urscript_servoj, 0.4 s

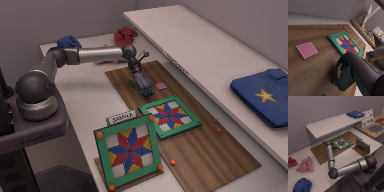R joints -66 103 -97 93 77 71 48, 568 70 16, 0 0 -100, 35 -94 0, 5, tips 18 32 106, 18 60 108, 7 43 71, -10 40 64, -21 39 57. Torso joints 645. Base. Camera 52 -810 851, 39 67 -64, 89 -45 7
servoj([-1.1588, 1.8013, -1.6885, 1.6145, 1.3378, 1.2418, 0.8320])
rq_move(243)
set_thumb([0.018, 0.032, 0.106])
set_index([0.018, 0.060, 0.108])
set_middle([0.007, 0.043, 0.071])
set_ring([-0.010, 0.040, 0.064])
set_little([-0.021, 0.039, 0.057])
set_torso([0.645])
set_base([0.000, 0.000, 0.0000])

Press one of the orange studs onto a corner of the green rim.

servoj([-1.1560, 1.7483, -1.7202, 1.6412, 1.2980, 1.2603, 0.7874])
rq_move(255)
set_thumb([0.019, 0.045, 0.100])
set_index([0.021, 0.047, 0.102])
set_middle([0.007, 0.043, 0.067])
set_ring([-0.010, 0.040, 0.059])
set_little([-0.020, 0.039, 0.054])
